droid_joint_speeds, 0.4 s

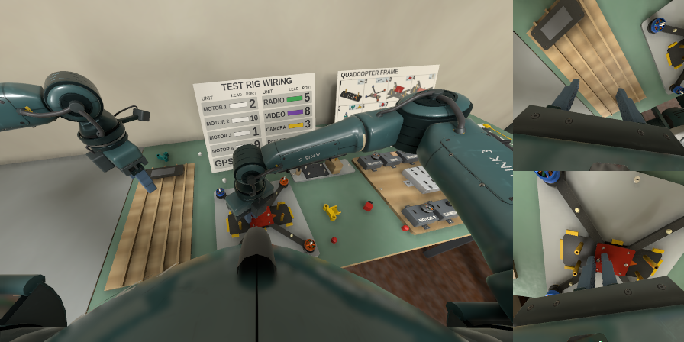R joints 90 12 -106 109 -95 75 -119, 338 15 34, 0 0 -100, 60 -80 0, 12. L joints 117 68 -115 122 -82 84 16, 376 286 149, 1 0 -100, -58 -81 0, 68. Torso joints 373. Base. Head 0 48. Camera 108 0 479, 67 0 -74, 0 -100 0

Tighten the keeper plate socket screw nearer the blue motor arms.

[0.02, 0.00, -0.01, 0.00, 0.02, -0.02, -1.16, 1.00, 0.00, 0.00, 0.00, 0.00, 0.00, 0.00, 0.00, 0.38, 0.000, 0.000, 0.000, 0.000, 0.00, 0.00]
